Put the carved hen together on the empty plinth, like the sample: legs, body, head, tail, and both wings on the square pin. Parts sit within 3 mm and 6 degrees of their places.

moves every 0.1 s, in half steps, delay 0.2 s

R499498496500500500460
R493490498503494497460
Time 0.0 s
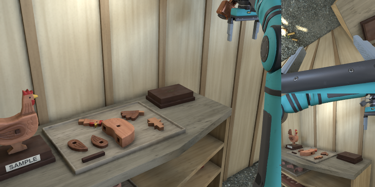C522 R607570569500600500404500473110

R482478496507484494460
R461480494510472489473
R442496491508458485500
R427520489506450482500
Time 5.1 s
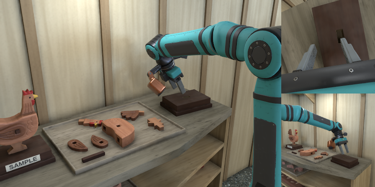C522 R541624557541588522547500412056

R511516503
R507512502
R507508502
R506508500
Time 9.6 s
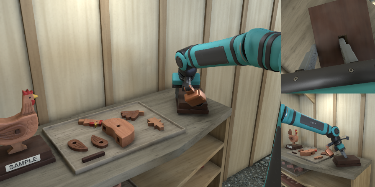C522 R546630554501589546600501496050

R501498498
hold
hold
R501500498500500500510
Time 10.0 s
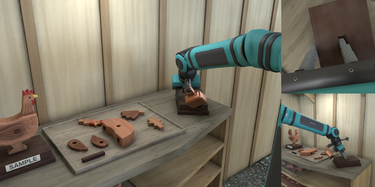C522 R546632554502588547600500496050

R501500498500500500506
R501500498
R501494498
R500488494
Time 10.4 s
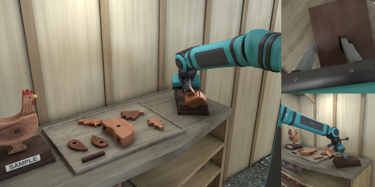C522 R546632554502588547600500496060

R501476487
R499468482
R500460477
R500460477
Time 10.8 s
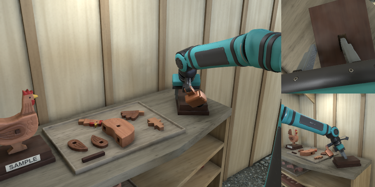C522 R546630553502588547600500496056

R500470484
hold
hold
hold
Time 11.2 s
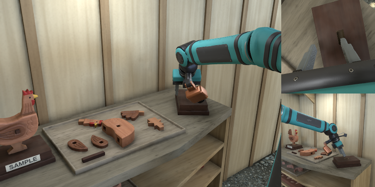C522 R546624550502588547600500496056

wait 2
R499484490500510506487
R497470480497520511500
R493462467497532519500
R490468461494540522500
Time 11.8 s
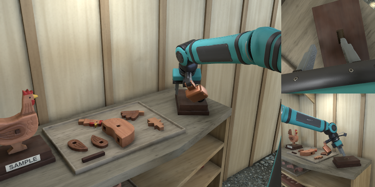C522 R546623549502588547600501495050

R486476456495548526500
R486482454493550529500
R485486450493552529500
R482490449493550529500
